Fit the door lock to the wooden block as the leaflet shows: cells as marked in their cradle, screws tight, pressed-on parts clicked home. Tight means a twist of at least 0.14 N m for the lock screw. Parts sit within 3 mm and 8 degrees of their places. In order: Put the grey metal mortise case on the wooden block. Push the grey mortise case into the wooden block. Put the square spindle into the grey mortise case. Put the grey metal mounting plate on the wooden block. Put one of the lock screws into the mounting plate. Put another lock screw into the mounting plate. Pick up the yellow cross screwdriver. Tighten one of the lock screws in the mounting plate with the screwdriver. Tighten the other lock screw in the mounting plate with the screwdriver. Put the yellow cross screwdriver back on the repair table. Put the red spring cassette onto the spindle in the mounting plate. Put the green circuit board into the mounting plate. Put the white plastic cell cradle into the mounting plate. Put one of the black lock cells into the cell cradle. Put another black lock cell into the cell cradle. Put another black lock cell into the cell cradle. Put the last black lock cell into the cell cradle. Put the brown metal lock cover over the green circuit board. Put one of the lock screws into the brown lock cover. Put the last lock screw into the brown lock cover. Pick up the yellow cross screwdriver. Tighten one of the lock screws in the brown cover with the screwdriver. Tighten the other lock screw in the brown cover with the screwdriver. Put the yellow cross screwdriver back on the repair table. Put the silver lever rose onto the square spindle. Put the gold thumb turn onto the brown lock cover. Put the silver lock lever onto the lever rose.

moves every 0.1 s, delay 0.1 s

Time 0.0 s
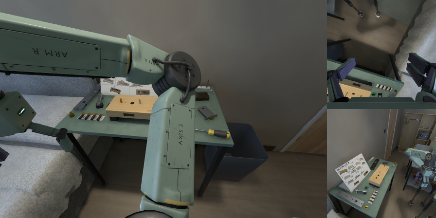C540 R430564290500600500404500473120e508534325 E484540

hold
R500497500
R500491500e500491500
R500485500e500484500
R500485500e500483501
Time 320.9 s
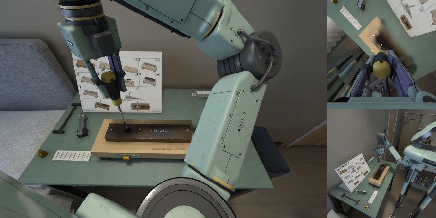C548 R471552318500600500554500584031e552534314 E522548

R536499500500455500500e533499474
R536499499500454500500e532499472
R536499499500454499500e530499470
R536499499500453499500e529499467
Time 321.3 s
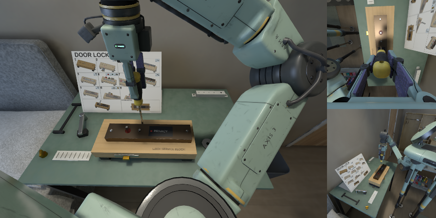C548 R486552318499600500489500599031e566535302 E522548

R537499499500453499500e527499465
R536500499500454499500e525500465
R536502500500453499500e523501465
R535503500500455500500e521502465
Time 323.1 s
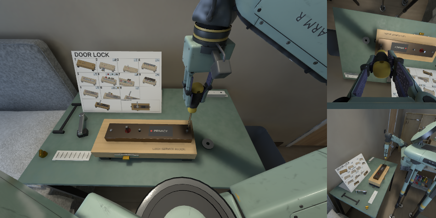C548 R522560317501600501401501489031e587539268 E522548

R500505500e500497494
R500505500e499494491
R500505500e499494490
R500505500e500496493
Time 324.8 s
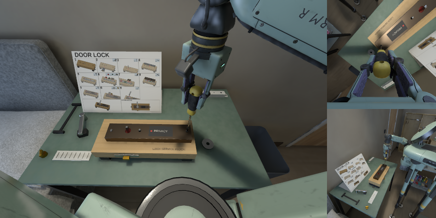C548 R523562318500600500453500589031e583528257 E522548

R501502501501557501500e502504500
R501502501501557500500e502503502
R501502501501557500500e502502500
R501502500501557500500e501502498
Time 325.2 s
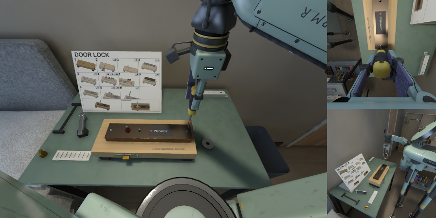C548 R523562318500600500527500596031e583528257 E522548

R501502500501556500500e501502498
R501502500501556500500e501501498
R501502500501554500500e501501499
R500502500501541500500e500501498
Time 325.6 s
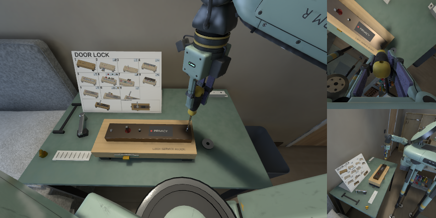C548 R523562318500600500590500544031e583528256 E522548

R500502500501528500500e501503501
R500502500501520500500e502504502
R500502500501519500500
R500502501501519500500e498497497
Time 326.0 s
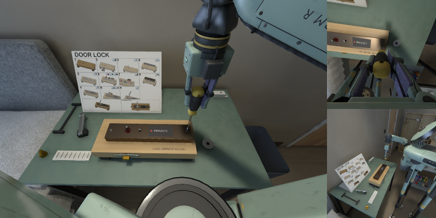C548 R523562317500600500600500499031e583528255 E522548

R500502501500521500500e501502501
R500502500500534500500e501502501
R500502499501548500500e501501498
R500502499501555500500e502503500
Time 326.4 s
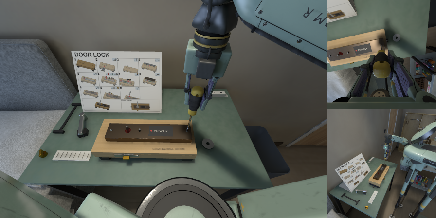C548 R523562317500600500587500450031e583528255 E522548

R500502500500556500500e501502501
R500502501500556500500e500500501
R499502500500554500500e500501501
R499502500501533500500
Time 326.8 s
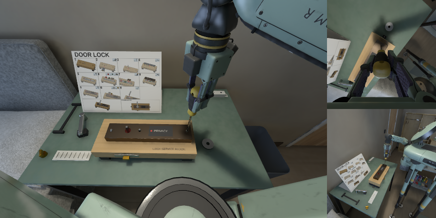C548 R523562317500600500522500402031e583528255 E522548

R500502500500512500500
R500502500500502500500e502502501
hold
hold
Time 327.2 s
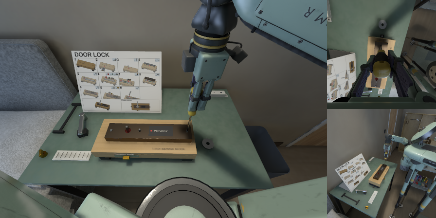C548 R523562317500600500511500401031e583528255 E522548

R500499501
R500496501500496500500
R501496500500476500500
R501497500501454500500
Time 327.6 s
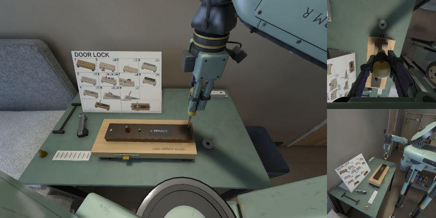C548 R523561317500600500517500401031e584530258 E522548

R501500501500445500500e511530530
R501500501500444499500e504514516
R500500500500444499500e500501502
R500500500500444499500e500499500
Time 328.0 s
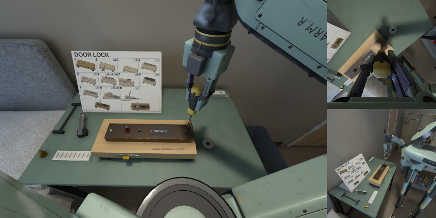C548 R523561317500600501589500455031e587537265 E522548

R500500501500444500500e500500500
R500500501500443500500e500501501
R500500501500443500500e500501501
R500500501500444500500e500501502
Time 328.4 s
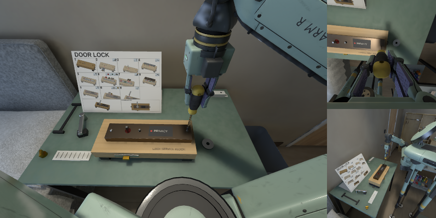C548 R523561317500600501596500528031e587538266 E522548

R500500501500443500500e499499501
R499500500500444499500e499500502
R499499500500444499500e499499501
R499499500500443500500e500501502
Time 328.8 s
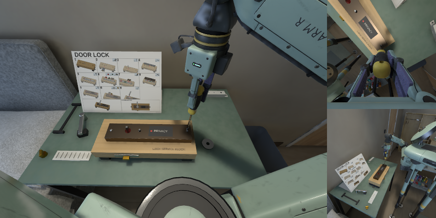C548 R523561318500600501543499590031e587538266 E522548

R499500500500442500500e500499500
R499500500500443500500e500500501
R499500500500443500500e499499500
R499500500500444500500e500501501
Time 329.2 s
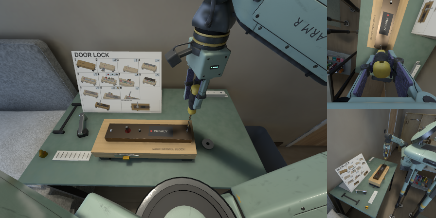C548 R522561318500600501450499587031e587538267 E522548

R500500499500443499500e499499500
R500500499500443499500e499497499
R500500499500442500500e500500500
R500500499500447500500e500498497
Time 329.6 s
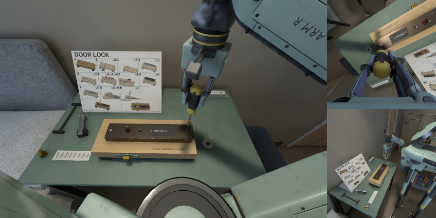C548 R522561318500600501402500520031e587538267 E522548

R500503499500466500500e499497495
R499505500500492500500
R500504501500522500500
R500503501500545500500e494480478
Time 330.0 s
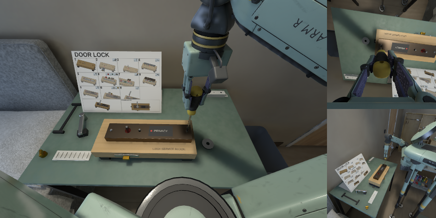C548 R522562317500600500400500496031e586535263 E522548

R500503501501555500500e492480478
R500503501500558500500e494486484
R501503501500559501500e498496494
R501503501501557500500e500499497
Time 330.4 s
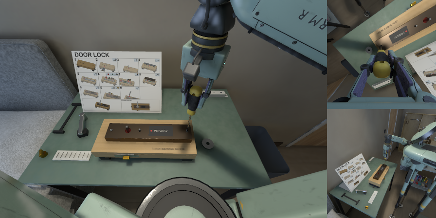C548 R522562318500600500428500569031e583528257 E522548

R501503501501559500500e501502499
R501502501501559500500e501501498
R501502501501558500500e502502499
R501503501501559500500e501500497
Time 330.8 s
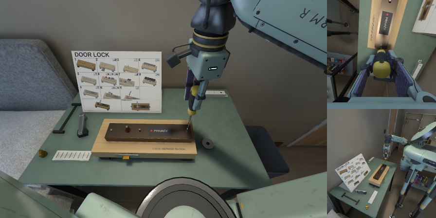C548 R523562318500600500505500600031e583528257 E522548

R501502500501558500500e501502498
R501502500501558500500e501501496
R501502500501558500500e502502498
R501503500501558500500e503504501
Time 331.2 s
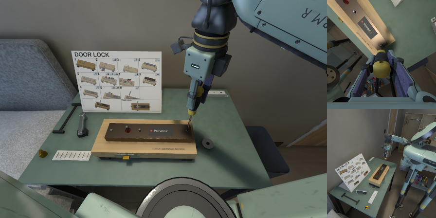C548 R523562318500600500579500561031e583528256 E522548

R501502500501557500500e501502499
R500502500500558500500e501501499
R500502500500557500500e500499498
R500503500500559500500e501500499
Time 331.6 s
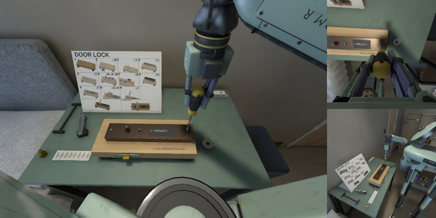C548 R523562317500600500598500481031e583528256 E522548

R500502500501559500500e500500498
R499502500500558500500e500501500
R499502500500558500500e501503502
R499502500500555500500e500500499
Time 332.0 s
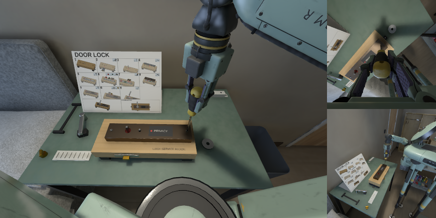C548 R523562317500600500550500413031e583528256 E522548

R500502500500534500500e500499498
R500502500500514500500
hold
hold
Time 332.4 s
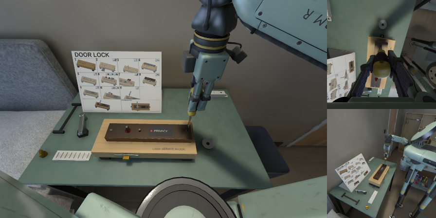C548 R523562317500600500511500401031e583528255 E522548

R500499500
R500496500500497500500
R501496500500477500500
R501497500500455500500
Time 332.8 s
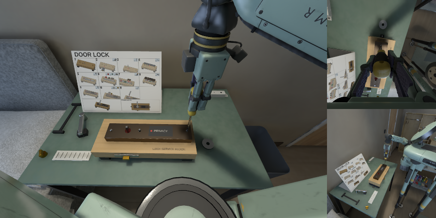C548 R523561317500600500534500406031e584530258 E522548

R501500501500445500500e510529531
R500500501500443499500e505516517
R500500501500443499500e500501503
R500500501500443500500e500499500
